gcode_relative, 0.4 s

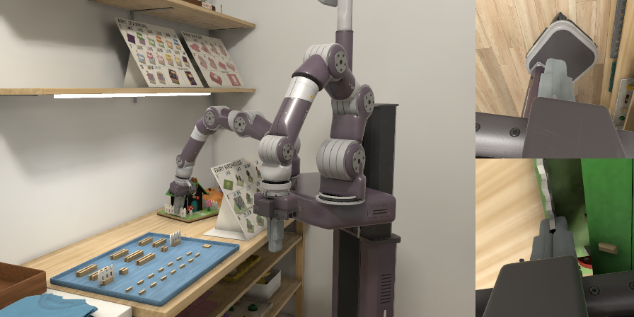R 308 -698 48, 11 -22 -97, -89 -46 0, 4. L 300 299 193, 0 0 -100, 48 -88 0, 0. Base. Camera 744 1283 550, -33 -93 -14, -94 34 -1

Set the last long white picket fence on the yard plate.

T1 G91 G1 X0.3 Y-0.2 Z-3.5 A0.0 B0.0 C0.0 S0.3
